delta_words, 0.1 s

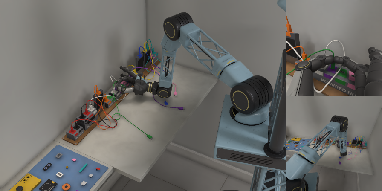R -171 1380 1906, -98 -3 19, 19 -7 98, 0, tips 0 -12 160, 30 108 169, 0 7 162, -30 110 168. Base. Camera 2290, -1 61 79, 100 2 0

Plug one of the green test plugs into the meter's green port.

R up 7 tipaway 0t500511493i500492505m500481488r500493504
